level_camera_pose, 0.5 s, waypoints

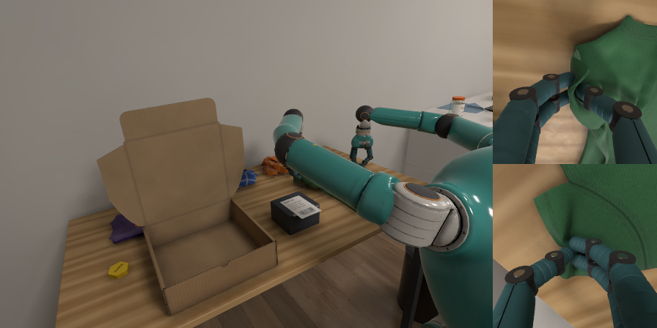R 467 544 1161, -1 100 0, -100 -1 5, 0, tips 0 -8 145, 12 2 146, -12 4 146. L 169 499 1025, 8 100 4, 85 -9 51, 0, tips 0 8 147, 12 -7 148, -12 -7 148. Base. Camera 1362, -3 39 92, 100 9 0
R617636540499600500400499505000t500500500i500500500m500500500 L542625506508600504585491551000t500500500i500500500m500500500 B500500500

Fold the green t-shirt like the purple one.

R617637540499600500400499505000t500527483i500478488m500479488 L537629505512599506584487553000t500469481i500525486m500524487
